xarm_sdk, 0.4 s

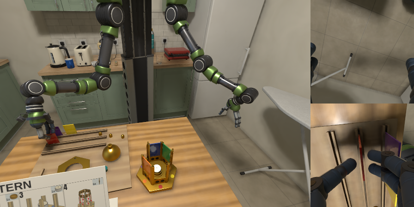R 344 -658 950, -10 3 -99, -96 25 11, 16, tips 0 -17 145, 12 16 146, -12 16 147. L 568 399 839, 0 0 -100, -100 0 0, 126, tips 0 75 145, 12 -74 147, -12 -74 147. Base. Camera 1056 -428 1484, -75 38 -54, 45 89 1
right.set_servo_cartesian([343.7, -657.9, 950.4, 173.8, 0.4, -104.4])
right.set_gripper_position(109)
right.move_thumb(0.0, -17.2, 145.3)
right.move_index(11.5, 16.1, 146.3)
right.move_middle(-11.5, 16.1, 146.8)
left.set_servo_cartesian([567.6, 398.5, 839.3, 179.9, 0.1, -90.1])
left.set_gripper_position(850)
left.move_thumb(0.0, 75.2, 145.4)
left.move_index(11.5, -74.1, 146.5)
left.move_middle(-11.5, -74.1, 146.5)
base.move(0.0, 0.0, 0.0)

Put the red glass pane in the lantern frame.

right.set_servo_cartesian([344.6, -657.5, 938.4, 173.5, 0.3, -104.4])
right.set_gripper_position(75)
right.move_thumb(0.0, -13.2, 145.3)
right.move_index(11.5, 13.2, 146.3)
right.move_middle(-11.5, 11.1, 146.8)
left.set_servo_cartesian([567.6, 398.7, 839.3, 180.0, 0.1, -90.1])
base.move(0.0, 0.1, 0.0)
